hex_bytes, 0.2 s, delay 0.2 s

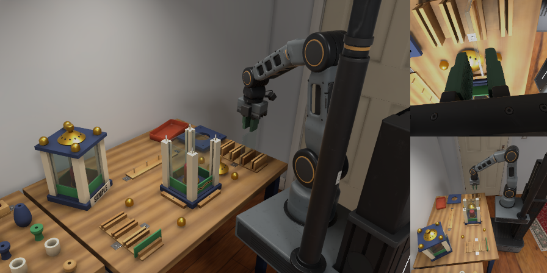R 177 576 1147, -2 100 1, 76 2 -65, 20. Base. Camera 1516, 1 48 88, 100 -2 0

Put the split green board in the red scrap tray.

5818086E888D7EC809DE3800800800
